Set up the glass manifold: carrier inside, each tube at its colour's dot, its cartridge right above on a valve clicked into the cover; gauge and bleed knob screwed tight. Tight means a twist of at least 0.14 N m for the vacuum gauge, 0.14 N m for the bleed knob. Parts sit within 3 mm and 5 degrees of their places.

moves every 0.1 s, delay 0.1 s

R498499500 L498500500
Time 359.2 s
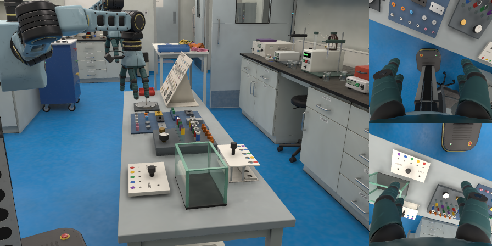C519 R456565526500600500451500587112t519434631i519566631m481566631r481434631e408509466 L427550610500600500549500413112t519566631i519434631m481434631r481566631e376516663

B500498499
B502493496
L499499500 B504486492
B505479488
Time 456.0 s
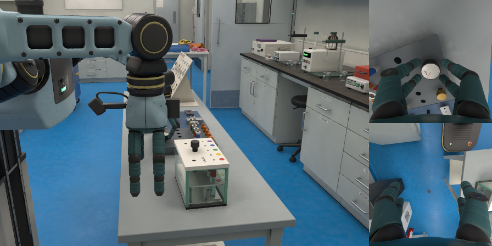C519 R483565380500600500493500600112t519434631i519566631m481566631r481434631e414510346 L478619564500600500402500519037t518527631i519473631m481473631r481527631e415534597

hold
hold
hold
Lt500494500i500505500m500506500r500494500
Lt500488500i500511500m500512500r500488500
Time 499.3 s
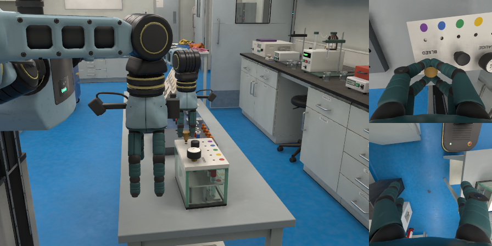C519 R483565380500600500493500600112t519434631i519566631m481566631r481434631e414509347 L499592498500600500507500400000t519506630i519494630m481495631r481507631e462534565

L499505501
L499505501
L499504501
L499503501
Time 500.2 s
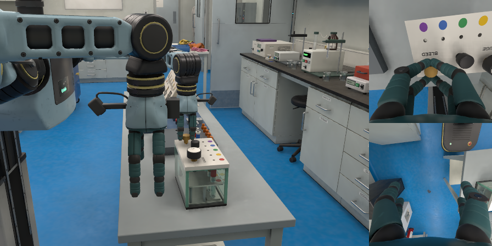C519 R483565380500600500493500600112t519434631i519566631m481566631r481434631e414509347 L500595498499600500507500400000t519506630i519494630m481496631r481507631e462535565

L499500501500544500500
L499500501500561500500
L498500501500567500500
L498500501499569500500e500499500
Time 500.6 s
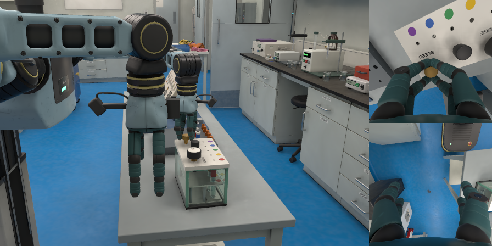C519 R483565380500600500493500600112t519434631i519566631m481566631r481434631e414509347 L500595498499600500469500405000t519506630i519494630m481496631r481507631e462534565

L498500501499570500500
L499500501499570500500
L499500501500570500500e501496499
L499500501500570500500
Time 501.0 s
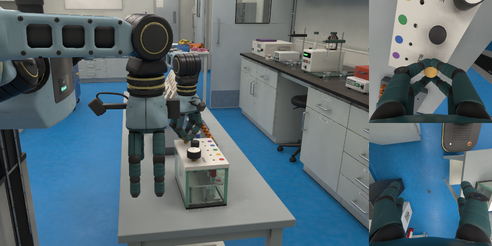C519 R483565380500600500493500600112t519434631i519566631m481566631r481434631e414508347 L500595498499600500410500456000t519506630i519494630m481496631r481507631e462534565

L499500501500570500500
L499500501500570500500
L499500501499570500500
L498500502499570500500e500499500
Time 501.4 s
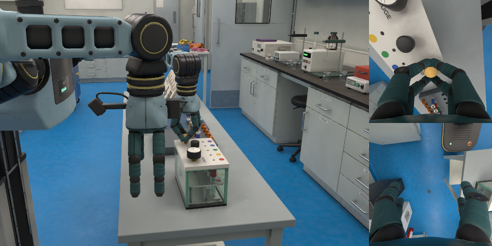C519 R483565380500600500493500600112t519434631i519566631m481566631r481434631e414509347 L500595498500600500406500534000t519506630i519494630m481496631r481507631e462533565

L499500502500570500500
L499500502500570500500
L499500501500570500500e501496499
L499500501500570500500
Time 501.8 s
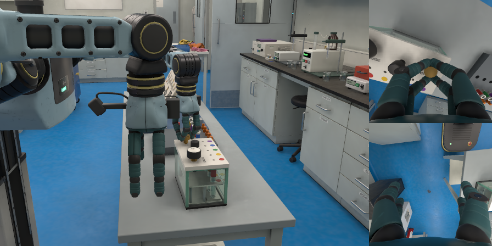C519 R483565380500600500493500600112t519434631i519566631m481566631r481434631e414509347 L499595498500600500459500591000t519505630i519494630m481496631r481507631e462533565

L499500502500570500500
L499500502500570500500
L499500502500570500500
L499500501500570500500e500498500
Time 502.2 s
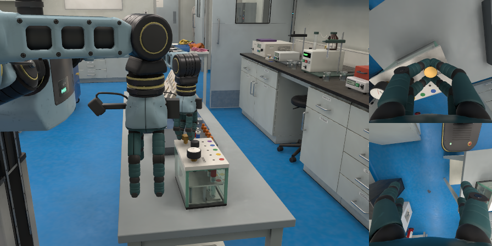C519 R483565380500600500493500600112t519434631i519566631m481566631r481434631e414510347 L499595498500600500537500593000t519505630i519494630m481496631r481507631e462532565

L499500501500570500500
L499500501500570500500
L499500501500570500500
L499500501500570500500e501497499
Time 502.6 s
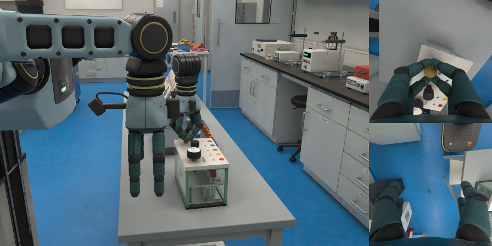C519 R483565380500600500493500600112t519434631i519566631m481566631r481434631e414509347 L499595498499600500593500537000t519505630i519494630m481496631r481507631e462532565

L499500501500570500500
L499500501499569500500
L499500501499566500500
L499500501499549500500
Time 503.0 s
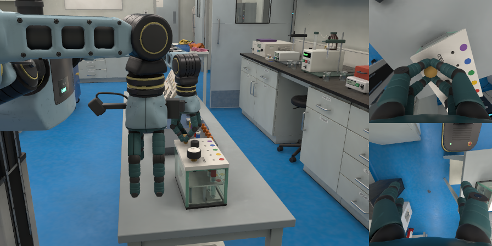C519 R483565380500600500493500600112t519434631i519566631m481566631r481434631e414510347 L499595498499600500591501460000t519505630i519494630m481496631r481507631e462532564

L499500501500530499500
hold
L499500501500505500500
hold
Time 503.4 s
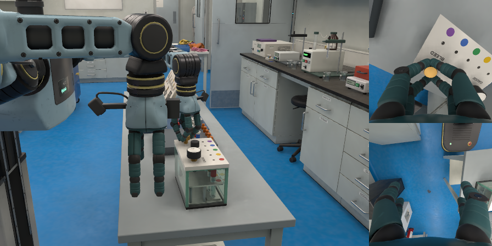C519 R483565380500600500493500600112t519434631i519566631m481566631r481434631e414510347 L499595498500600500565500424000t519505630i519494630m481496631r481507631e462532565

hold
hold
hold
Lt499497498i500507496m500506496r500493496
Lt499504500i500498499m500497499r500501499
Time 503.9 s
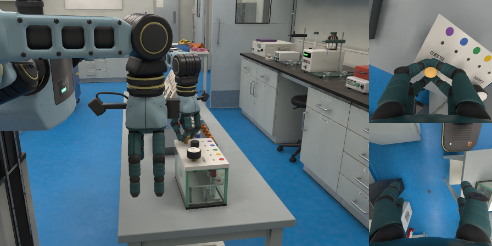C519 R483565380500600500493500600112t519434631i519566631m481566631r481434631e414510347 L499595498499600500564501423000t519505630i519494630m481496631r481507631e462532565

Lt500509501i500492500m500490500r500507500
Li500491501m500490501r500508501
Lt500507501i500491501m500490501r500507501
Lt500503501i500495501m500495501
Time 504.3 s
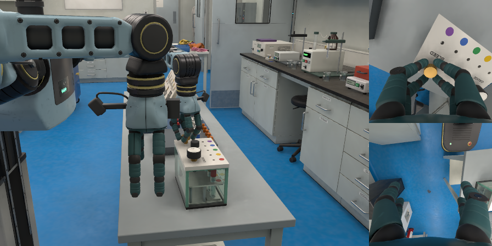C519 R483565380500600500493500600112t519434631i519566631m481566631r481434631e414510347 L499595498499600500564501423010t519514631i519487631m481487631r481513631e462532565

Lt500501500i500499500m500499500
L499499501500496500500
L499499501500478500500e500498500
L499499501500456500500
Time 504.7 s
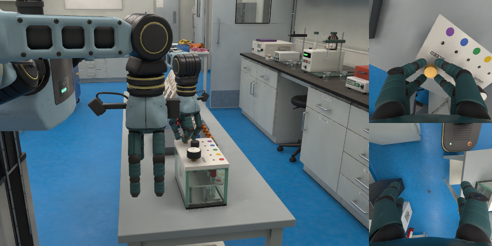C519 R483565380500600500493500600112t519434631i519566631m481566631r481434631e414510347 L499595498499600500567501425015t519515631i519484631m481484631r481515631e462532565

L499500501500440499500
L499500501500433499500e500500500
L499500501500430500500
L499500501500430500500
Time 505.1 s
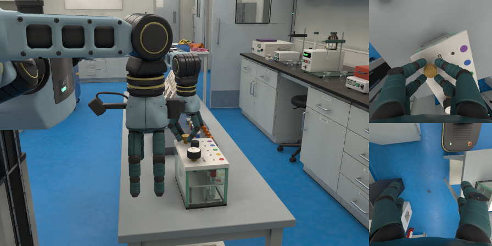C519 R483565380500600500493500600112t519434631i519566631m481566631r481434631e414509347 L499595498500600500598500482014t519515631i519485631m481485631r481516631e462532565

L499500501500429500500e501498499
L499499501500429500500
L499499501500429500500
L499499501500430500500
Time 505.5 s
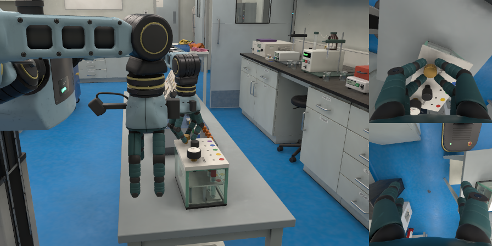C519 R483565380500600500493500600112t519434631i519566631m481566631r481434631e414509347 L499595498500600500581500559014t519515631i519485631m481485631r481516631e462532565

L499500501500430500500
L499500501500430500500e500500500
L499499501500429500500
L499499501500429500500
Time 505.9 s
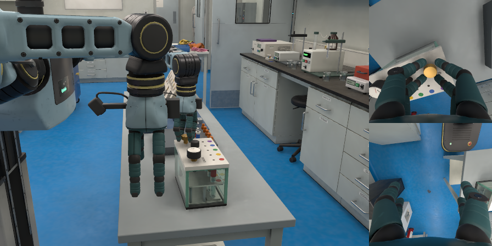C519 R483565380500600500493500600112t519434631i519566631m481566631r481434631e414509347 L499595498500600500513500599014t519515631i519485631m481485631r481516631e462533565

L499500501500429500500
L499500501500429500500e500501500
L499500501500430500500
L499499501500430500500
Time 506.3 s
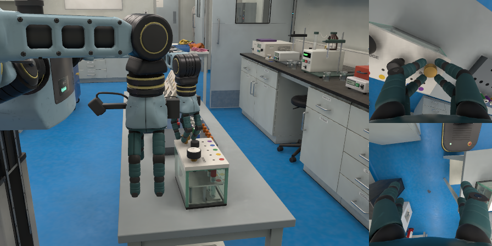C519 R483565380500600500493500600112t519434631i519566631m481566631r481434631e414509347 L499595498500600500437499577014t519515631i519485631m481485631r481516631e462533565

L499499501500430500500e500500500
L499499501500429499500
L499500501500429499500
L498500501500429499500
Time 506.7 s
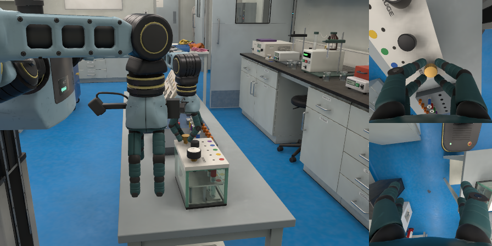C519 R483565380500600500493500600112t519434631i519566631m481566631r481434631e414509347 L500595498500600500400499508014t519515631i519485631m481485631r481516631e462533564

L498500501500429500500e500501500
L498499501500430500500
L499499501500430500500
L499499501500430500500e500500500
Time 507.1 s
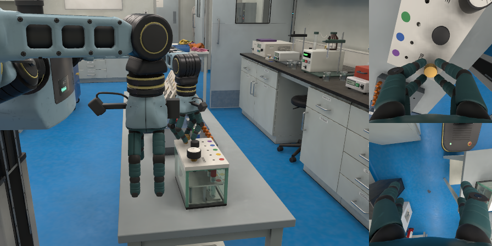C519 R483565380500600500493500600112t519434631i519566631m481566631r481434631e414509347 L499595498499600500426500433014t519515631i519485631m481485631r481516631e462534565

L499500501500429499500
L499500501500433499500
L499500500500452500500
L499499500500473500500
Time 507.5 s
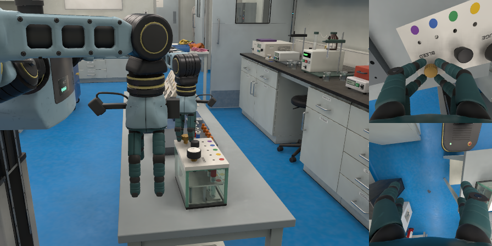C519 R483565380500600500493500600112t519434631i519566631m481566631r481434631e414509347 L499595498500600500495500400014t519515631i519485631m481485631r481516631e462534565

hold
hold
hold
hold
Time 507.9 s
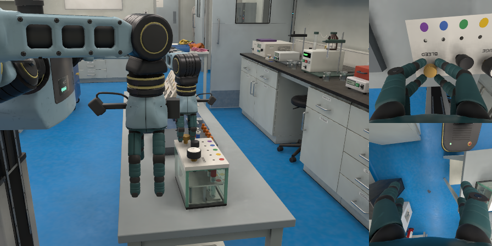C519 R483565380500600500493500600112t519434631i519566631m481566631r481434631e414509347 L499595498499600500510500401014t519515631i519485631m481485631r481516631e462535565

Lt500495500i500504500m500505500r500495500
hold
Lt500495500i500504500m500505500r500495500
Lt500495500i500504500m500505500r500495500
Lt500495500i500504500m500505500r500495500
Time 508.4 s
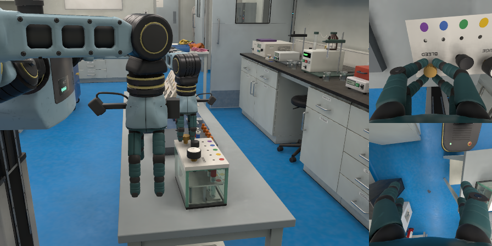C519 R483565380500600500493500600112t519434631i519566631m481566631r481434631e414509347 L499595498500600500510500401005t519510631i519489631m481489631r481511631e462535565

Lt500495500i500504500m500503500r500495500
Li500504500m500499500r500495500
Li500505500
L499500502500512500500t500497499i500504499m500506498r500495498
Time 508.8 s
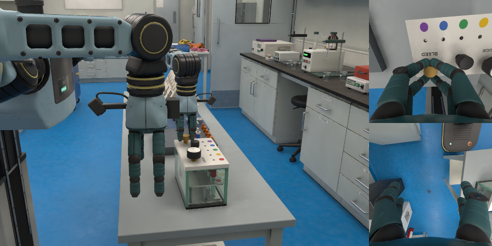C519 R483565380500600500493500600112t519434631i519566631m481566631r481434631e414509347 L499595498500600500510500401000t519506632i519492631m481491632r481507632e462535565

L499500502500534500500t500493497i500509496m500512496r500491496e500498500
L499500502500553500500t500490495i500514493m500516493r500486493
L499500501500565500500
L499500501499569500500t499491496e501497499
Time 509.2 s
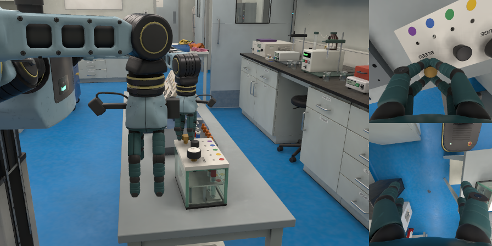C519 R483565380500600500493500600112t519434631i519566631m481566631r481434631e414509346 L499595498500600501471500404000t519505631i519493631m481494631r481506632e462534565

L499500501499570500500m500513494
L499499501499570500500
L499499501500570500500
L499500501500570500500e500498500
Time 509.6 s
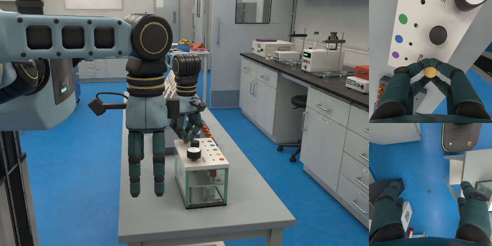C519 R483565380500600500493500600112t519434631i519566631m481566631r481434631e414509347 L499595498500600500411500454000t519504631i519493631m481494631r481506631e462534565

L499500501500571500500
L499500501500571500500
L499500501500571500500
L499500501500570500500e501497499
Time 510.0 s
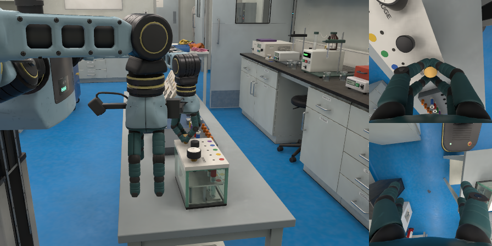C519 R483565380500600500493500600112t519434631i519566631m481566631r481434631e414509347 L499595498500600500405500533000t519504631i519493631m481494631r481506631e462533565

L499500501500570501500
L499500501500570501500
L499499501500570500500
L499500501499571500500e500498500
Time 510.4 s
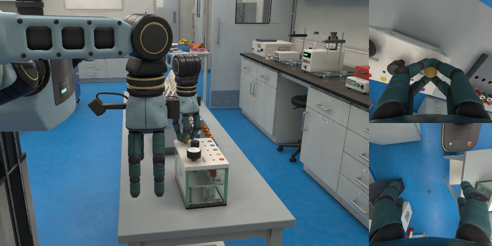C519 R483565380500600500493500600112t519434631i519566631m481566631r481434631e414510347 L499595498499600500458499591000t519504631i519493631m481494631r481506631e462533565

L499500501499571500500
L499500501500570500500
L499500501500570500500
L499500501500570500500e500498500
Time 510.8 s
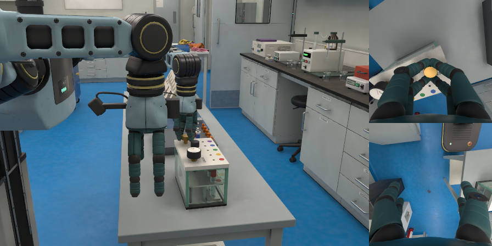C519 R483565380500600500493500600112t519434631i519566631m481566631r481434631e414509347 L499595498500600500537500593000t519504631i519493631m481494631r481506631e462533565

L499500501500571500500
L499500501500571500500
L499500501500571500500
L499500501500570500500e500497501
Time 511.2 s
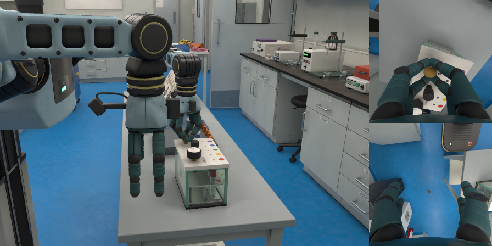C519 R483565380500600500493500600112t519434631i519566631m481566631r481434631e414509346 L499595498499600500593501537000t519504631i519493631m481494631r481506631e462532564

L499500501500570500500
L499499501499570500500
L499499501499570500500
L499500501499559500500
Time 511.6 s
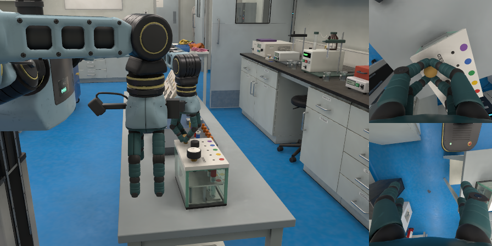C519 R483565380500600500493500600112t519434631i519566631m481566631r481434631e414510347 L499595498499600500591501459000t519504631i519493631m481494631r481506631e462532564

L499500501500540499500
L499500501500521499500
hold
L499499501500503500500
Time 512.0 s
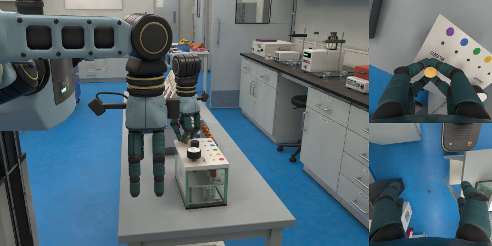C519 R483565380500600500493500600112t519434631i519566631m481566631r481434631e414510347 L499595498500600500565500424000t519504631i519493631m481494631r481506631e462532564

hold
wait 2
Lt499493497i500511495m500511495r500488494
Lt499500499i500504497m500503498r500496497
Lt499508500i500495499m500494500r500506499
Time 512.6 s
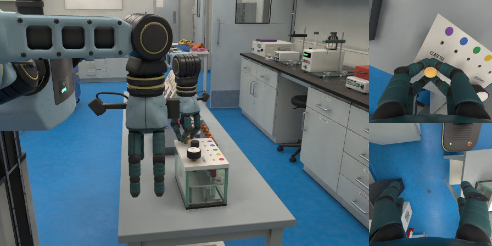C519 R483565380500600500493500600112t519434631i519566631m481566631r481434631e414510347 L499595498500600500563501423000t519504631i519493631m481494631r481506631e462532564

Lt499510500i500492500m500491500r500509500
Lt500511500m500491500r500509500
L499500501t500506500r500507500
Lt500502500i500498500m500498500r500502500
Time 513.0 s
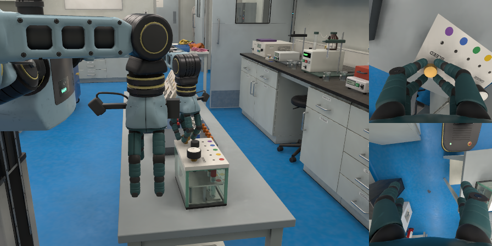C519 R483565380500600500493500600112t519434631i519566631m481566631r481434631e414510347 L499595498500600500563501423013t519515631i519486631m481486631r481514631e462532564

Lt500499500
L499500501500488500500e500498500
L499500501500466500500
L499499501500446500500
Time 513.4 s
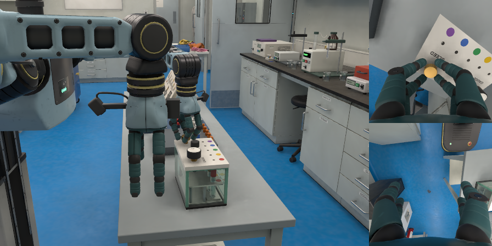C519 R483565380500600500493500600112t519434631i519566631m481566631r481434631e414509347 L499595498499600500569501427014t519515631i519485631m481485631r481515631e462532564

L498499501500435500500e500500500
L499499501500431500500
L499500501500430500500
L499500501500430500500e501498499
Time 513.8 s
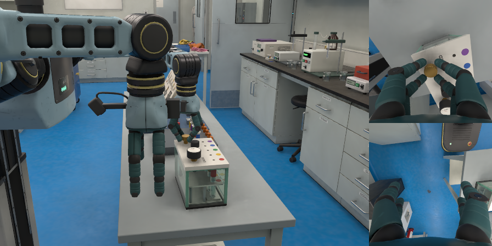C519 R483565380500600500493500600112t519434631i519566631m481566631r481434631e414509346 L499595498499600500600501491014t519515631i519485631m481485631r481515631e462532565

L499500501500429500500
L499499501500429500500
L499499501500429500500
L499499501501429500500
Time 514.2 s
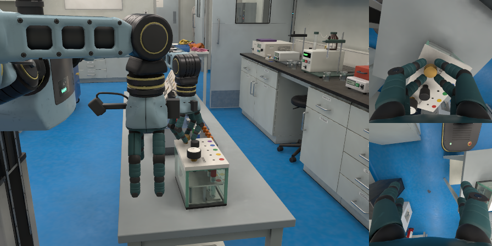C519 R483565380500600500493500600112t519434631i519566631m481566631r481434631e414510347 L499595498500600500575500566014t519515631i519485631m481485631r481515631e462532565

L499500501500429500500e500500500
L499500501500430500500
L498500501500430500500
L498500501500430500500
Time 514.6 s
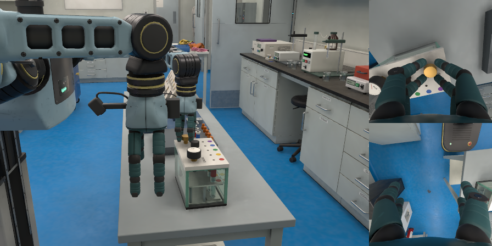C519 R483565380500600500493500600112t519434631i519566631m481566631r481434631e414509347 L499595498500600500504500600014t519515631i519485631m481485631r481515631e462532565

L499499501500429500500e500501500
L499499501500429500500
L499499501500429500500
L499500501500429500500e500500500
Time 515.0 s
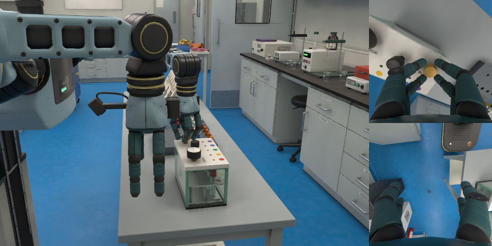C519 R483565380500600500493500600112t519434631i519566631m481566631r481434631e414509347 L499595498499600500430499571014t519515631i519485631m481485631r481515631e462533565

L499500501500429500500
L499499501500429500500
L499499501500430499500
L499499501500430499500e500500500
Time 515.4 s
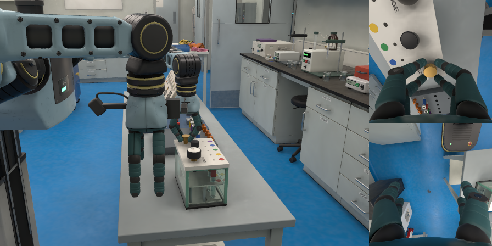C519 R483565380500600500493500600112t519434631i519566631m481566631r481434631e414509347 L499595498499600500400499498014t519515631i519485631m481485631r481515631e462533565

L498500501500429500500
L498500501500429500500
L498500501500429500500
L499499501500429500500e500500500
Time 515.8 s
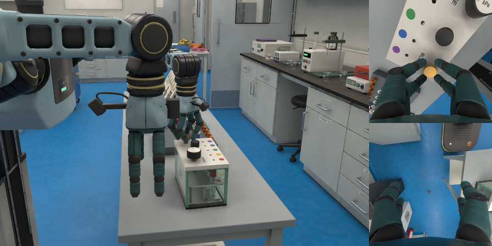C519 R483565380500600500493500600112t519434631i519566631m481566631r481434631e414509347 L499595498499600500433500426014t519515631i519485631m481485631r481515631e462534565

L499499500500429500500
L499499501500442500500
L499500500500463500500
L499500501
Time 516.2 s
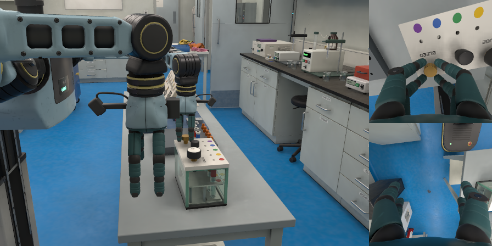C519 R483565380500600500493500600112t519434631i519566631m481566631r481434631e414509346 L499595498499600500501500400014t519515631i519485631m481485631r481515631e462534565

hold
hold
hold
Lt500496500i500505500m500504500r500495500
hold
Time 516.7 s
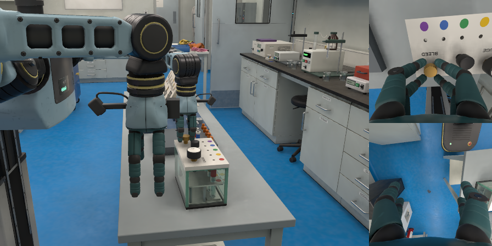C519 R483565380500600500493500600112t519434631i519566631m481566631r481434631e414509346 L499595498499600500510500400014t519515631i519485631m481485631r481515631e462535565

Lt500496500i500505500m500504500r500495500
Lt500496500i500505500m500504500r500495500
Lt500496500i500505500m500504500r500495500
Lt500496500i500505500m500504500r500495500
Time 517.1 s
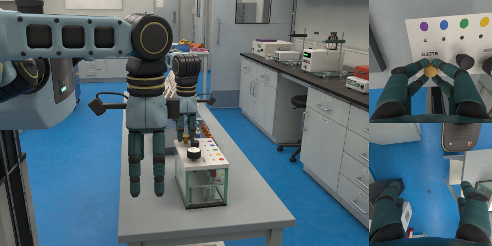C519 R483565380500600500493500600112t519434631i519566631m481566631r481434631e414509346 L499595498499600500510500400004t519510631i519490631m481489631r481510631e462535565

Lt500495500i500499500m500504500r500496500
Lt500497500i500502499r500499499
L499500501500504500500t500497498i500507497m500504498r500494497
L499500501500522500500t500495497i500512495m500509496r500489495
